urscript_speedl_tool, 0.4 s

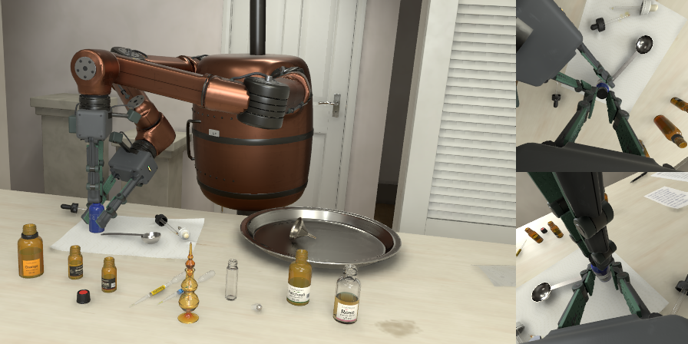R -335 379 1077, -35 62 -70, -89 0 45, 31. L -338 320 1074, -1 100 1, 12 1 -99, 23. Camera 415, 1 23 97, 100 -6 0

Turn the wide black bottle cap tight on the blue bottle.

speedl(in_tool([0.000, 0.000, 0.000, 0.00, -0.01, -0.01]), a=5) # right
rq_move(142) # right
speedl(in_tool([0.000, 0.000, -0.002, 0.00, 0.01, 0.01]), a=5) # left
rq_move(155) # left
